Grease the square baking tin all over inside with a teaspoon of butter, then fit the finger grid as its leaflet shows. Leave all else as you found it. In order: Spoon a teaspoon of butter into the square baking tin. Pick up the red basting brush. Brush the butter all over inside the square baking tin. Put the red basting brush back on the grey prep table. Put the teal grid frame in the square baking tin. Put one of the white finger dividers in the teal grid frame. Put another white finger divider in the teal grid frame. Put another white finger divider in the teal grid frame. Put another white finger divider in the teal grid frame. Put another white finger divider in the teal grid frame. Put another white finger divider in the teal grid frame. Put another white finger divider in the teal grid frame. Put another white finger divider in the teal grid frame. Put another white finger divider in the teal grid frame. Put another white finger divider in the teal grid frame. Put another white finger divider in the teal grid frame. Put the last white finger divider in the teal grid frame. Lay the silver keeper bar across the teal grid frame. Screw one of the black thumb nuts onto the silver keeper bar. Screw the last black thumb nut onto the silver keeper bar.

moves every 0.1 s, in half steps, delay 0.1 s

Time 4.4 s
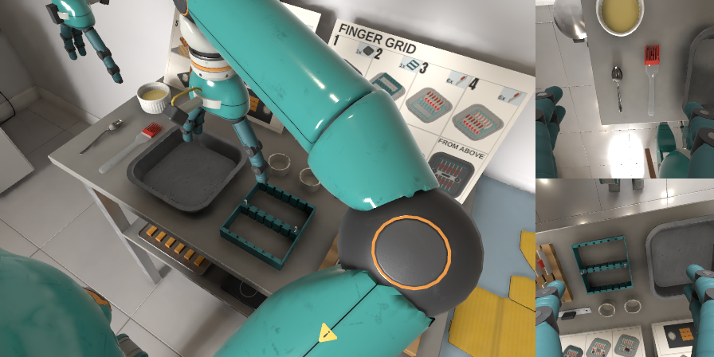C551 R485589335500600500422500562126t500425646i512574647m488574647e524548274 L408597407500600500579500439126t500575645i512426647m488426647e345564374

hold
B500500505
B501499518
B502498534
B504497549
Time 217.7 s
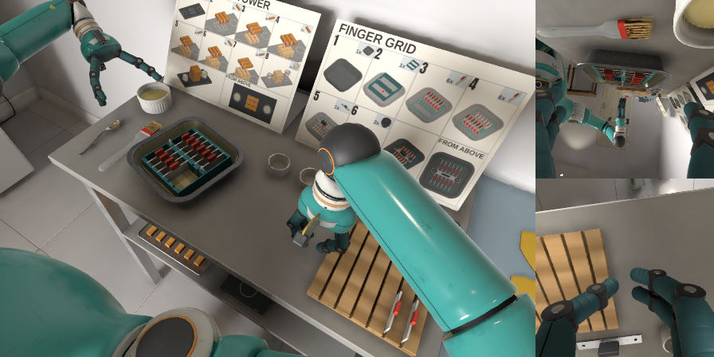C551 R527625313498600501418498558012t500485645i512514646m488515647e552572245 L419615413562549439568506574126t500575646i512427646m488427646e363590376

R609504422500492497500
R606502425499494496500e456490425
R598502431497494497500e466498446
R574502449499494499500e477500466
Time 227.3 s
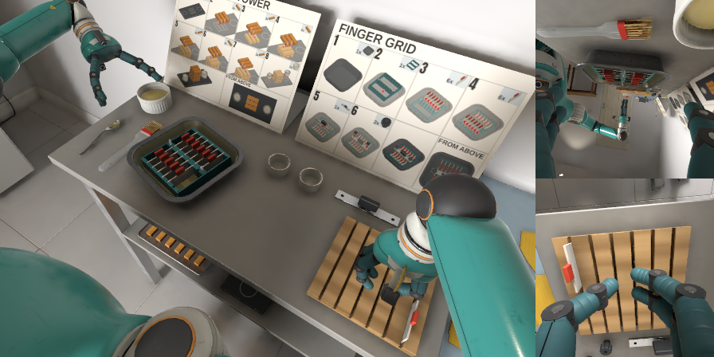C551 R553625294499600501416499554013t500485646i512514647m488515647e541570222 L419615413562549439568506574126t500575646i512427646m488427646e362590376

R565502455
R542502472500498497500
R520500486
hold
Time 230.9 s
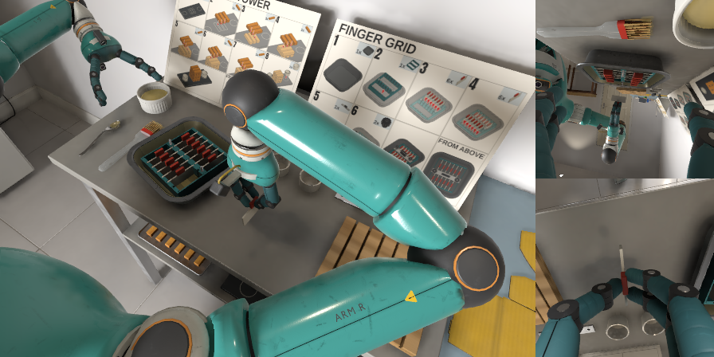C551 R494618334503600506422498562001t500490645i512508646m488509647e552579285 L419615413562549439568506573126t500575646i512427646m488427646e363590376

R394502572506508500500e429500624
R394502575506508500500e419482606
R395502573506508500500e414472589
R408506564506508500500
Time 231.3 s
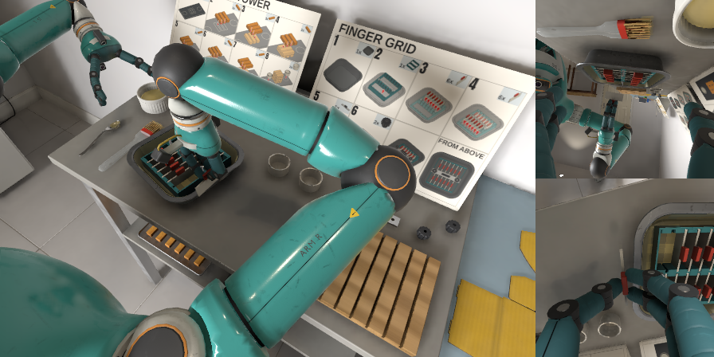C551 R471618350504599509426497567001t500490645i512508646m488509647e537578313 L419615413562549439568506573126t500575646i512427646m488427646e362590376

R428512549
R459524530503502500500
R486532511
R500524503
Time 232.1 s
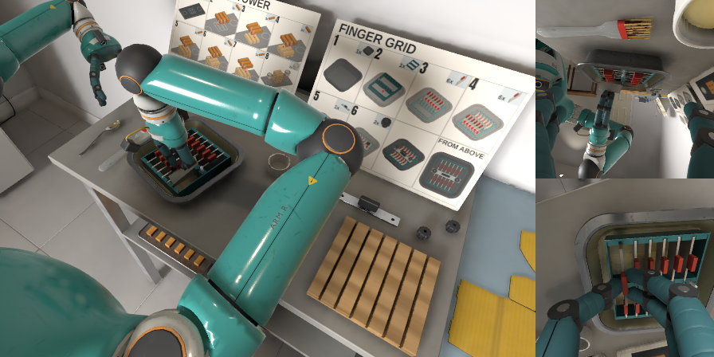C551 R457624360505599512428495570001t500490645i512508646m488509647e523578326 L419615413562549439568506573126t500575646i512427646m488427646e362590376

R500508500501502501500
R503514500503504503500
R503516500501504504500
R500512500
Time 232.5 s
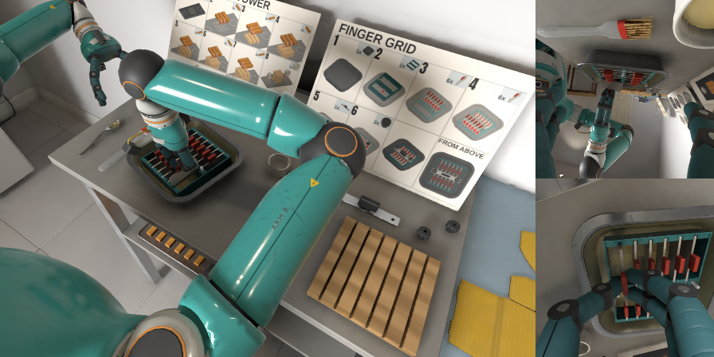C551 R458626360504599513430493571001t500490645i512508646m488509647e524579326 L419615413562549439568506574126t500575646i512427646m488427646e362590376

R497506497500500500500
R496504496
R499504499496500504500
R503504503492500508500
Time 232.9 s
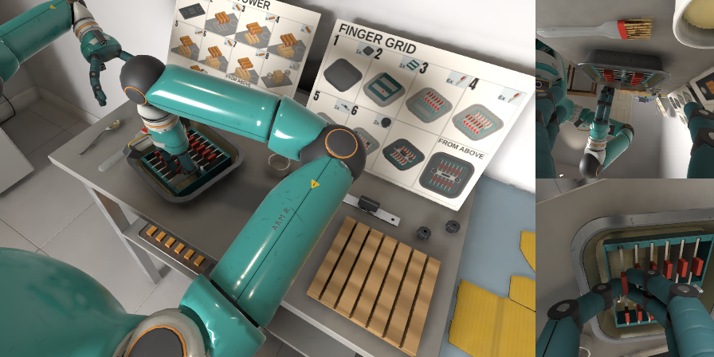C551 R457627359503599513430493571001t500491645i512509646m488509647e524580326 L419615413562549439568506574126t500575646i512427646m488427646e362590376

R506506506489500511500
R507508507489500511500
R504512504493500507500
R500512503
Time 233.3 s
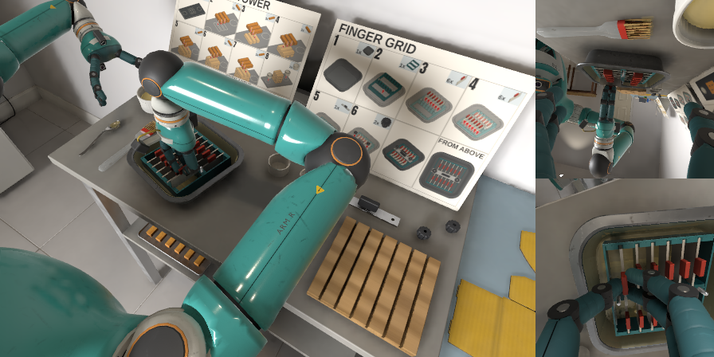C551 R458629360495600505431493572001t500491645i512508646m488509647e526583325 L419615413562549439568506574126t500575646i512427646m488427646e362590376

R500510503
R501506501
hold
R500502500
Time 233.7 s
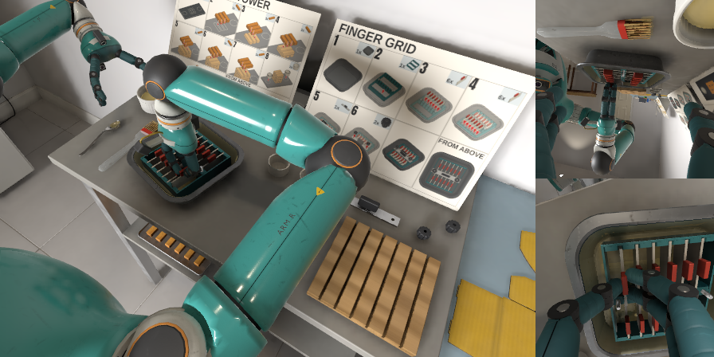C551 R458631360495600505431493572001t500491645i512508646m488509647e527585325 L419615413562549439568506574126t500575646i512427646m488427646e362590376

hold
hold
R500498500t500507497i500494497m500493497
Rt500502499i500498499m500498499
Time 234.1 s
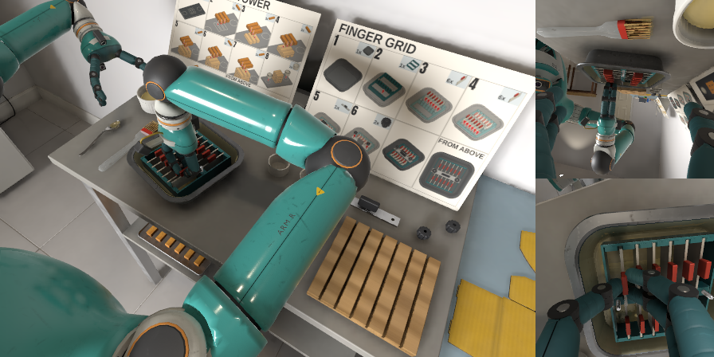C551 R458631360495600505431493572001t500491645i512508646m488509647e527585325 L419615413562549439568506574126t500575646i512427646m488427646e362590376

R500496500t500499500i500501500m500501500
Rt500498500i500502500m500502500
R500498500t500497500i500503500m500503500
R500494500t500496500i500504500m500504500
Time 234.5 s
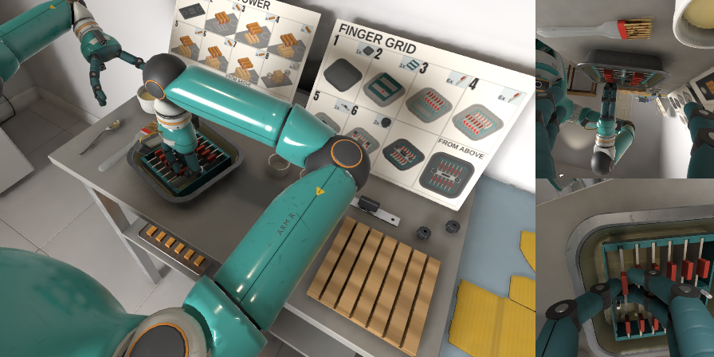C551 R458630360495600505431493572005t500488645i512510647m488510647e527585325 L419615413562549439568506574126t500575646i512427646m488427646e362590376

R500478500
R504462499500498500500t500497500i500504500m500504500e500476494
R524462496500488500500t500493500i500508500m500508500e513480484
R548474494499476499500t500493500e531492472
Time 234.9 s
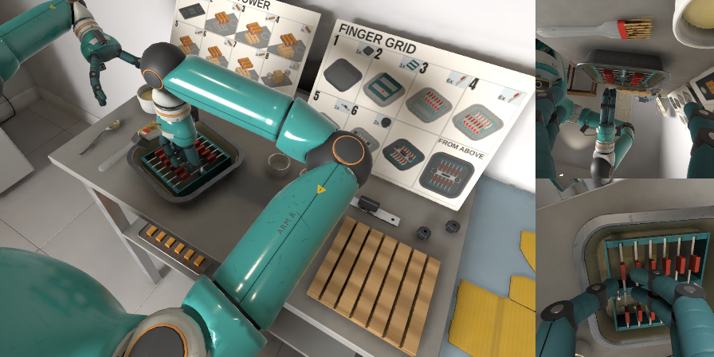C551 R459625360495600505429493570013t500485645i512514646m488514647e527582324 L419615413562549439568506573126t500575646i512427646m488427646e362590376

R576492492500462497500e548506458
R595502490501452499500e559512443
R606508487500446497500e562516435
R610510489501444496500e557514432
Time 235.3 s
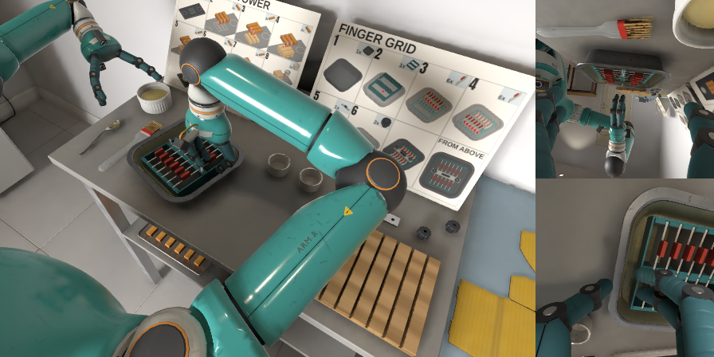C551 R480623358495600503409494541025t500478645i512521647m488521647e540583312 L419615413562549439568506574126t500575646i512427646m488427646e362590376

R610508489501444496500e551510429
R612508487500442497500e545504426
R612508487500442497500e538508431
R610508489501442496500e530502436
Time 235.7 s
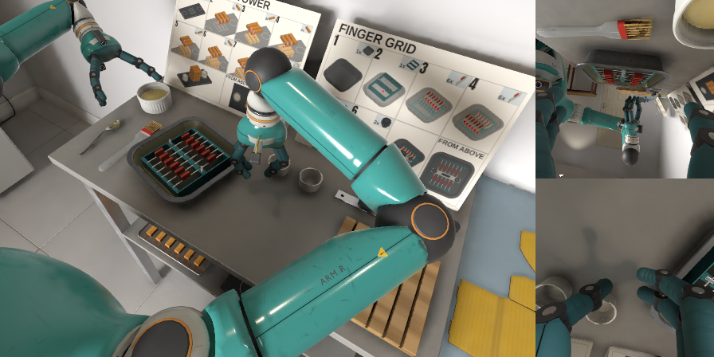C551 R501625355495600501400495505026t500478645i512521647m488521647e548585300 L419615413562549439568506574126t500575646i512427646m488427646e362590376

R609508487501444496500
R609508487501444496500
R612510487501442496500
R610508489501442496500
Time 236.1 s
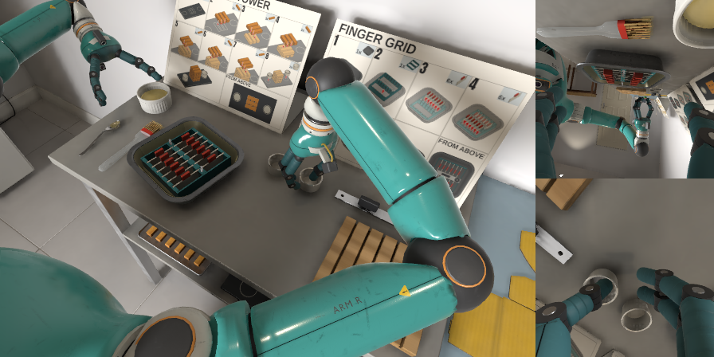C551 R526627352497600500407497463026t500478645i512521647m488521647e554585286 L419615413562549439568506574126t500575646i512427646m488427646e362590376

R610508489501442496500
R607508489501444496500
R599506489501448496500
R586506490500454497500
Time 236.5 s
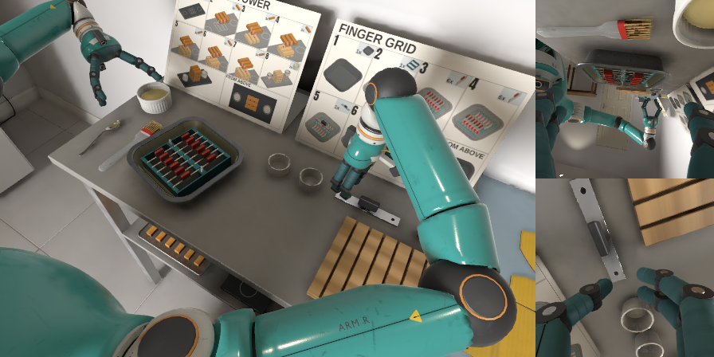C551 R550629350499600500430499428026t500478645i512521647m488521647e556585277 L419615413562549439568506574126t500575646i512427646m488427646e362590376

R561504493500468497500
R538504496501480499500
R518502499501490499500
R506500500
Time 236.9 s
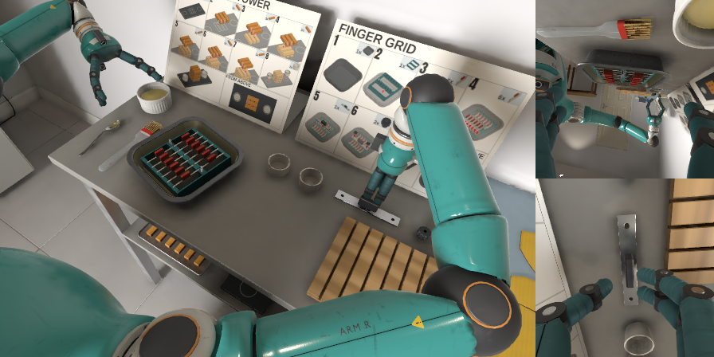C551 R562630348499600500448500415026t500478645i512521647m488521647e556586275 L419615413562549439568506574126t500575646i512427646m488427646e362590376

hold
hold
R494510497
R489522494
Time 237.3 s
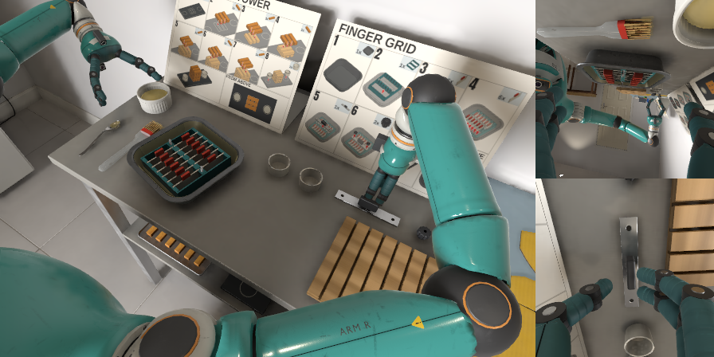C551 R562630348500600500448500415026t500478645i512521647m488521647e556586275 L419615413562549439568506574126t500575646i512427646m488427646e362590376

R490530493e501496487
R493530496
R496526499
R500524500t500504500i500496500m500495500
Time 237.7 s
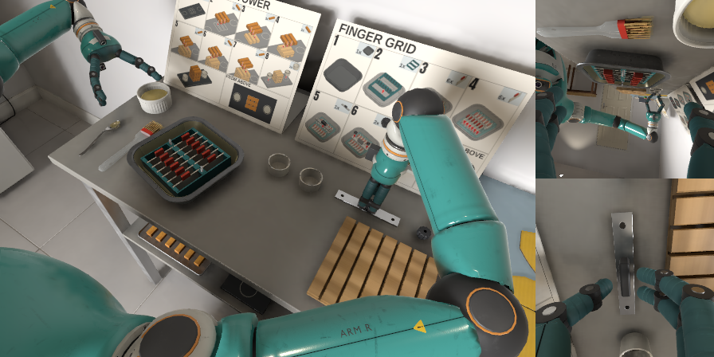C551 R560636347500600500448500415026t500478645i512521647m488521647e557586273 L419615413562549439568506573126t500575646i512427646m488427646e363590376

R500514500i500495500m500494500
R500506500500498500500t500504500
R500500500t500504500i500495500m500494500
Rt500504500i500495500m500494500
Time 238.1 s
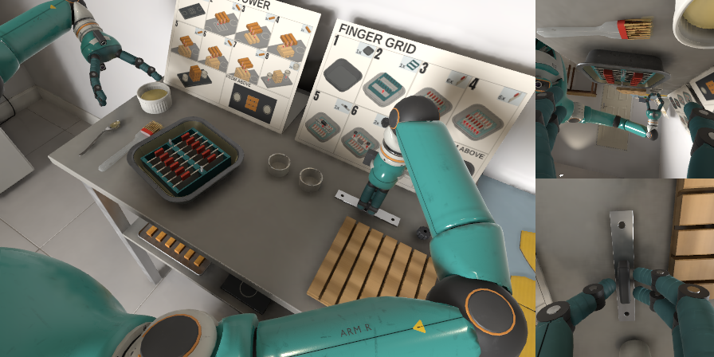C551 R560638347500600500449500414017t500482645i512516647m488516647e557586273 L419615413562549439568506574126t500575646i512427646m488427646e363590376

Rt500504500i500495500m500494500
R500500500t500504500i500495500m500494499
Rt500499500i500495500m500499499
Rt500502499i500498499m500496498
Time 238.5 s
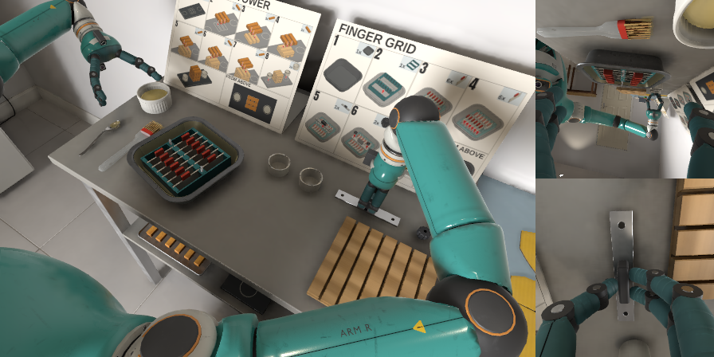C551 R560638347500600500449500414009t500485646i512512647m488511647e557586273 L419615413562549439568506573126t500575646i512427646m488427646e363590376

Rt500509496i500494497m500492497
Rt500515493i500491495m500488495
R500498500t500517493i500489495m500487495
R500480500
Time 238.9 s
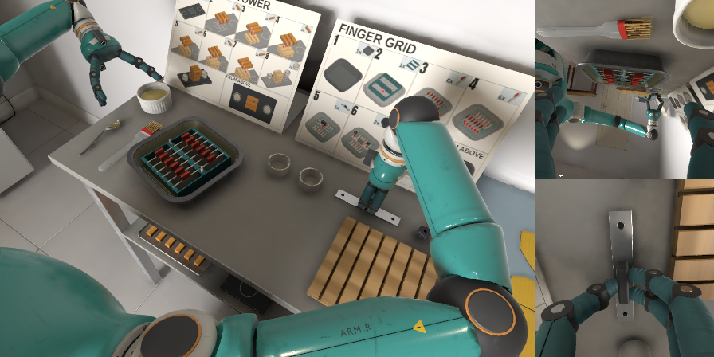C551 R560638347500600500449500414007t500486645i512510646m488510646e557586273 L419615413562549439568506574126t500575646i512427646m488427646e363590376

R500456500
R497436500
R490428501t500515493
R460442511500502500500
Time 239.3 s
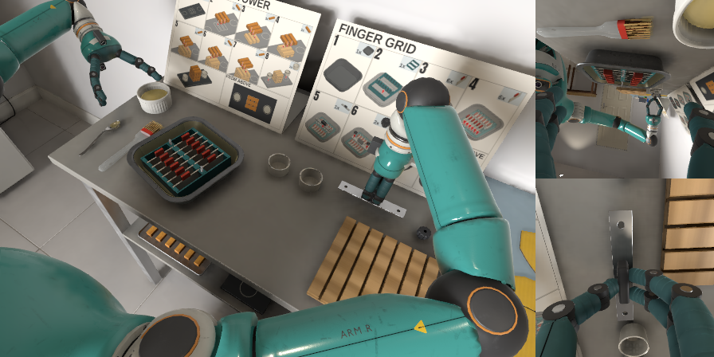C551 R559626347500600500448500414007t500487645i512511646m488510647e556584274 L419615413562549439568506573126t500575646i512427646m488427646e363590376

R426464520500506500500
R398482528499508499500e491500540
R383492532500508500500e487500552
R374498532499508501500e483504562
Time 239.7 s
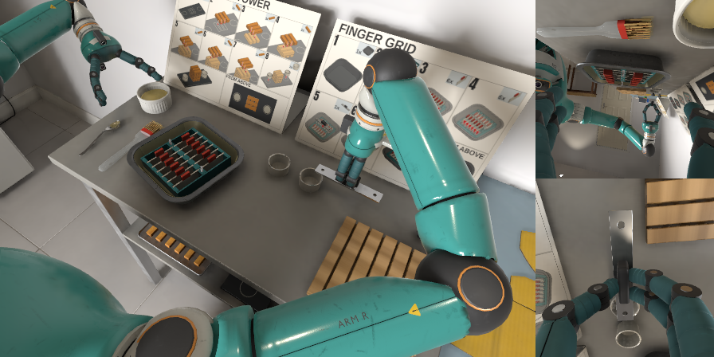C551 R542621352501600501445501417007t500487645i512511646m488510647e555584280 L419615413562549439568506573126t500575646i512427646m488427646e363590376

R374498532499508501500
R376498534499508501500
R376498534500508500500e465490572
R376498534500508500500e455482576
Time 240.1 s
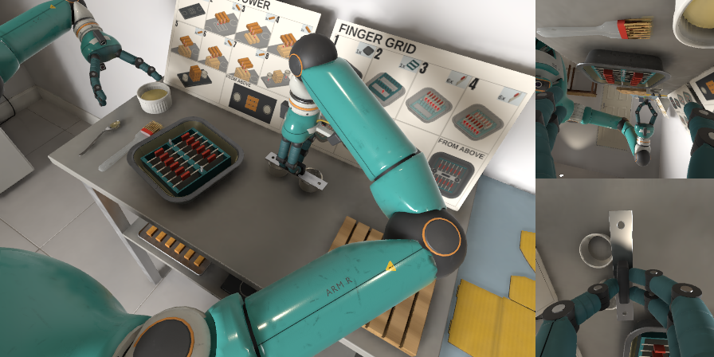C551 R514621359500600500440500420007t500487645i512511646m488510647e550585295 L419615413562549439568506573126t500575646i512427646m488427646e362590376

R374498532500508503500e448484578
R374498532500508503500e441476574
R376498534501508501500e431476575
R376498534500508500500e422490578
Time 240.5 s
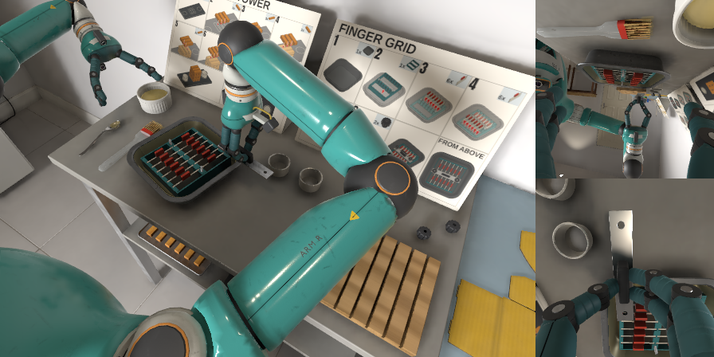C551 R487621367500600500435500424007t500487645i512511646m488510647e538581312 L419615413562549439568506573126t500575646i512427646m488427646e362591376

R377498532500506500500e417494572
R388500530501506501500e417490561
R407502525501506501500
R442512516
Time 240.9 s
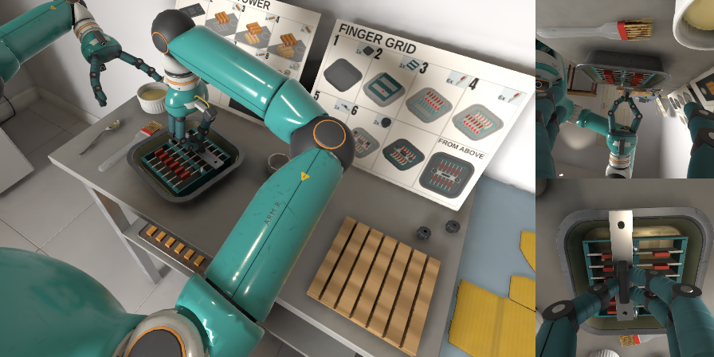C551 R461621374500600500431500427007t500487645i512511646m488510647e520579328 L419616413562549439568506573126t500575646i512427646m488427646e363591376

R476526507
R496520501
hold
hold
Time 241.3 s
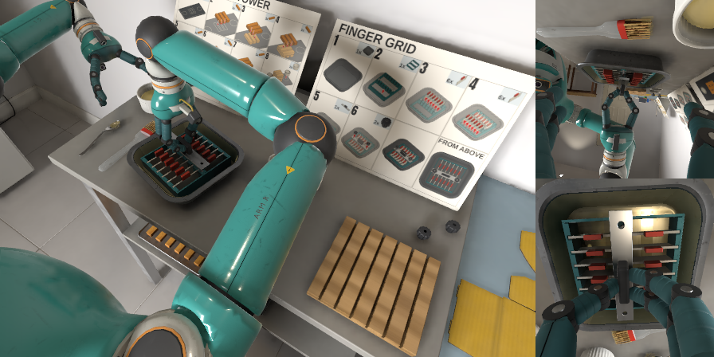C551 R456625375500600500431500428007t500487645i512511646m488510647e515580332 L419615413562549439568506573126t500575646i512427646m488427646e362590376

R497500500499500504500
R496502501497498508500
R499504501
R500504500
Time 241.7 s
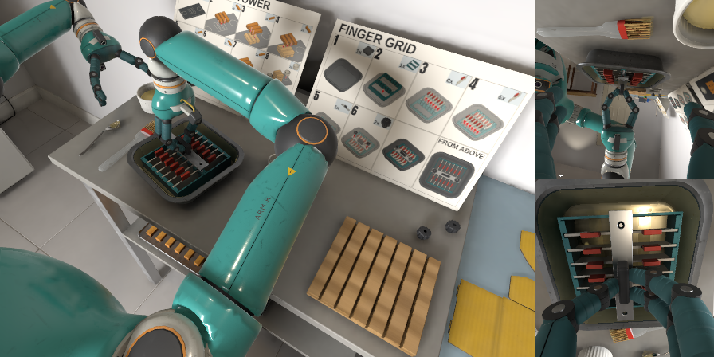C551 R455625376496600499431497427007t500487645i512511646m488510647e515581332 L419615413562549439568506574126t500575646i512427646m488427646e362590376

R499504499
R499506499
R500510500
R500510500
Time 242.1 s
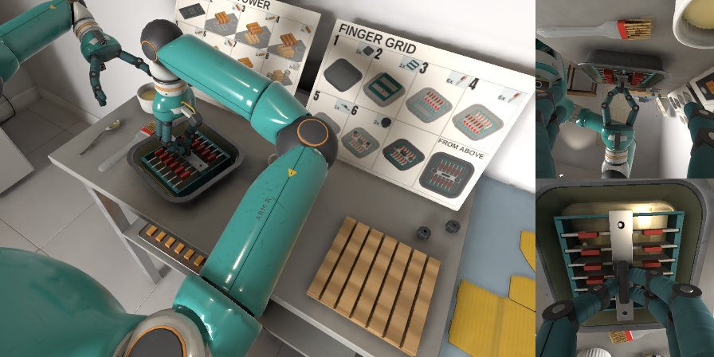C551 R455626375496600499431497427007t500487645i512511646m488510647e516582332 L419615413562549439568506574126t500575646i512427646m488427646e362590376

R500510500
R500512500
R500512500
R500508500
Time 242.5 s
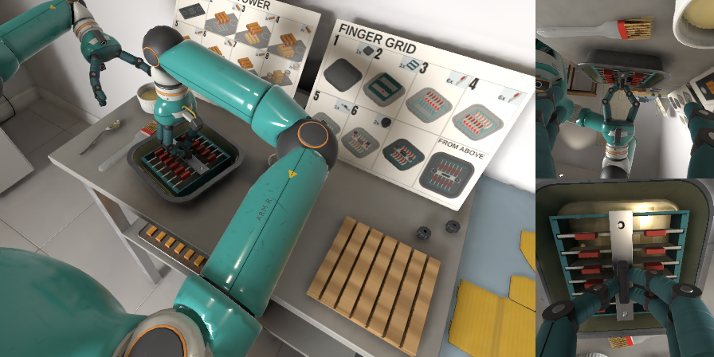C551 R455629375496600499431497427007t500487645i512511646m488510647e516583332 L419615413562549439568506574126t500575646i512427646m488427646e362590376

hold
R500500500
hold
hold
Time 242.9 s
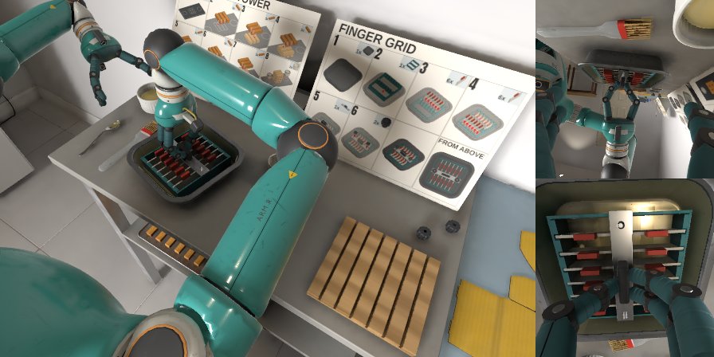C551 R455630375496600499431497427007t500487645i512511646m488510647e516584332 L419615413562549439568506574126t500575646i512427646m488427646e362590376

Rt500508497i500494498m500494498
R500498500t500501500i500499500m500499500
R500496500t500498500i500501500m500501500
R500492500t500497500i500503500m500503500
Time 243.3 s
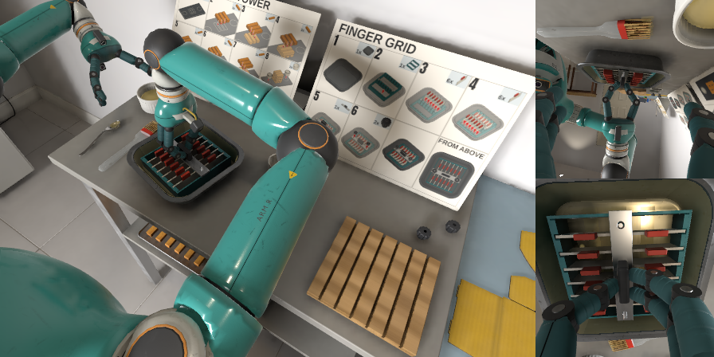C551 R455630375496600499431497427009t500486645i512511647m488511647e516584332 L419615413562549439568506574126t500575646i512427646m488427646e362590376

R501478499t500497499i500504499m500504499
R507466496500502500500t500501499i500499499m500499499
R534470489500510500500t500493500i500508500m500509500
R566482479499520499500t500493500i500510500m500511500e555488462
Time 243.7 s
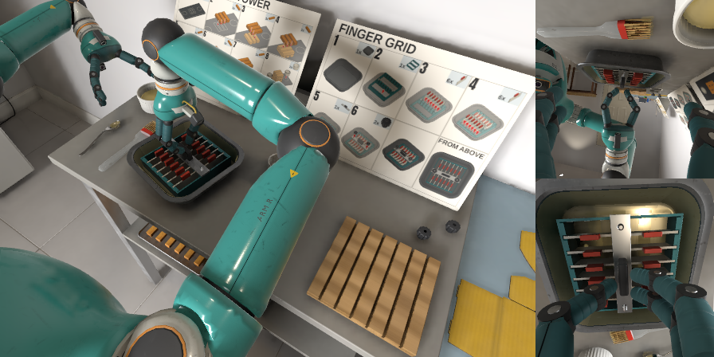C551 R457625375496600499430497428013t500483645i512514646m488513646e516582331 L419615413562549439568506574126t500575646i512427646m488427646e362590376

R598496468499528499500t500492501e576492443
R615506462499534499500m500506500e585498429
R622512460499536499500
R620506462500536500500
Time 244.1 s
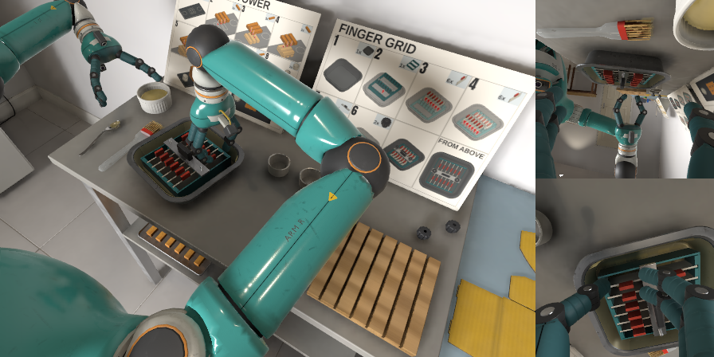C551 R479624368497600500416497446031t500475646i512523646m488524647e531581320 L419616413562549439568506574126t500575646i512427646m488427646e362591376

R622508460499536499500
R622508460499536499500i500500501e557498412
R622508460499536499500e550496408
R620508459499536499500e540494410
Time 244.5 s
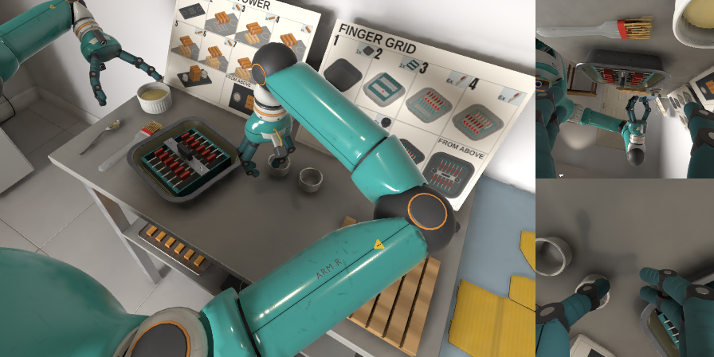C551 R505626359497600501404498471032t500475646i512524646m488524647e547582301 L419615413562549439568506574126t500575646i512427646m488427646e362590376

R620510459499536499500e531498415
R620508462499536499500e524496419
R620508462499536499500
R620508462499536499500
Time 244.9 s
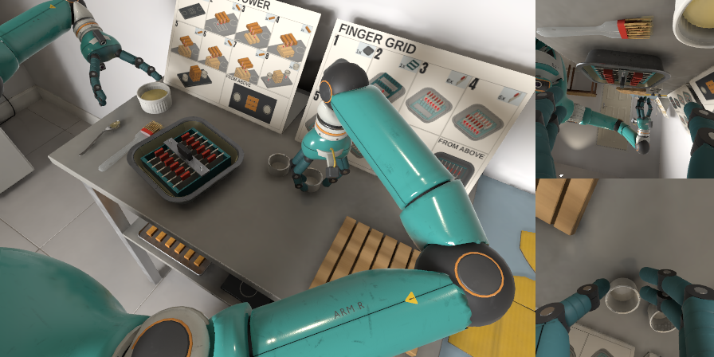C551 R532628350498600500400498498032t500475646i512524647m488524647e554581281 L419615413562549439568506574126t500575646i512427646m488427646e362590376

R622508460499536499500
R622508460500536497500
R620508462500536497500
R619510460500534497500
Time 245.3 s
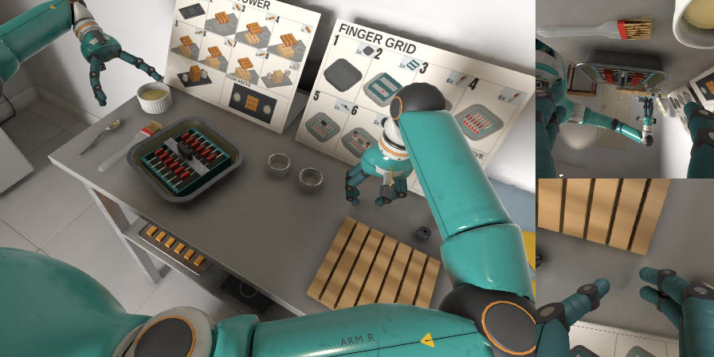C551 R559629341499600500403499526032t500475646i512524647m488524647e556580268 L419615413562549439568506574126t500575646i512427646m488427646e362590376

R613510463499532499500
R602508466499530499500
R576506475500524497500
R551504483500516497500
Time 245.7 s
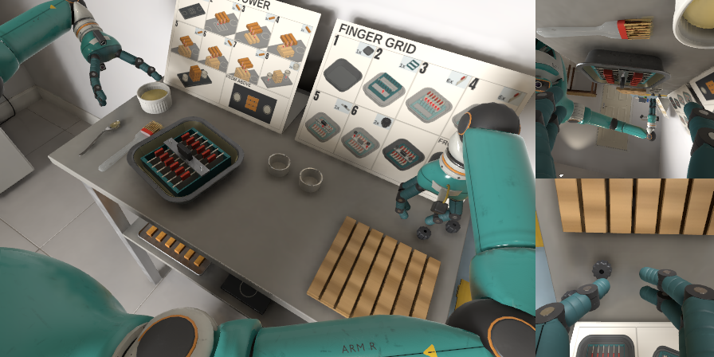C551 R582631333499600500412499548032t500475646i512524647m488524647e556580264 L419615413562549439568506574126t500575646i512427646m488427646e362590376

R524500493
R507500499500502500500
hold
hold
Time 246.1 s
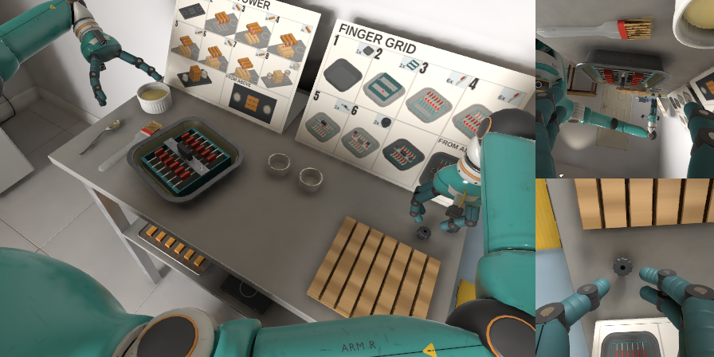C551 R587631331500600500415500552032t500475646i512524647m488524647e556581264 L419615413562549439568506574126t500575646i512427646m488427646e362590376

R497510494
R499520487
R500528489
R500532494
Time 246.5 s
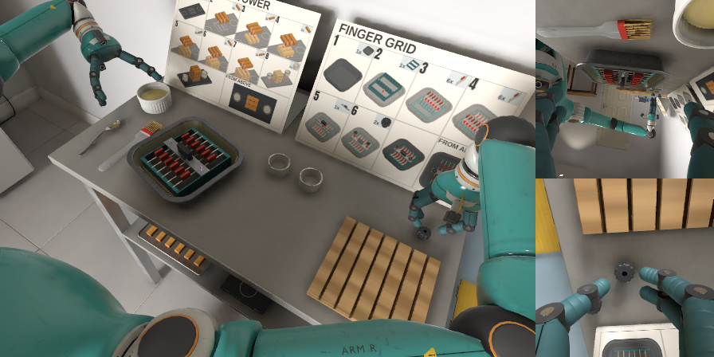C551 R587635329500600500415500552032t500475646i512524647m488524647e556581262 L419615413562549439568506573126t500575646i512427646m488427646e363590376

R500530500
R500524500t500505500i500495500m500496500
R500514500i500494500m500495500
R500506500t500505500i500494500m500495500
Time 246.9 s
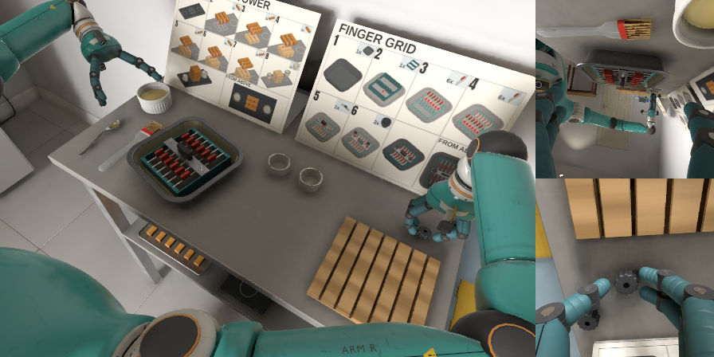C551 R587640329500600500415500552026t500478646i512521647m488522647e556581261 L419615413562549439568506574126t500575646i512427646m488427646e363590376

Rt500505500i500494500m500495500
Rt500505500m500495500
Rt500506498i500495498m500496499
Rt500514494i500488495m500490496
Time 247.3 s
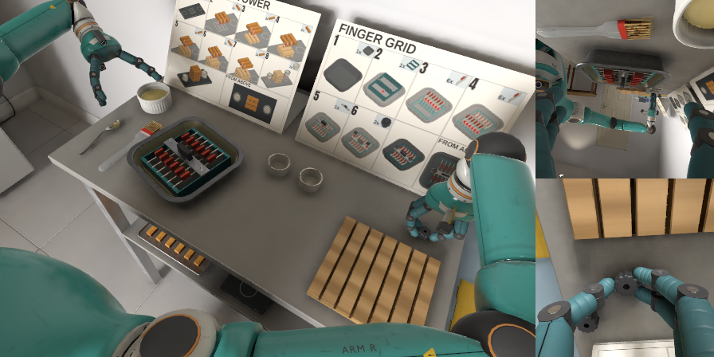C551 R587641329500600500415500552019t500481646i512517648m488517647e556581261 L419615413562549439568506574126t500575646i512427646m488427646e363590376

R500496500t500515493i500487494 L501500499
R500478500t500510495i500490496m500494497 L511500489
R500456500t500511496i500489496m500493498 L524498473500498500500
R496434501500498500500 L541498453e442480493
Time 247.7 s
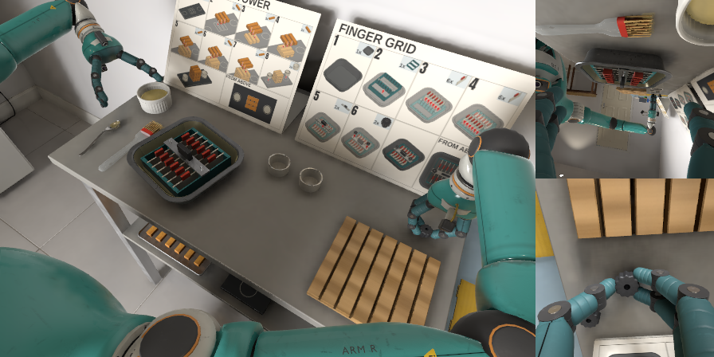C551 R587638329500600500415500552016t500483645i512517646m488516646e556581261 L421615411562549439568506574126t500575646i512427646m488427646e361590376

R489424503500494500500t500513495i500487496m500491497 L555498439
R466434508500482500500 L561504434
R439456518500468500500 L562508435
R411476527499452499500i500488496 L557518443
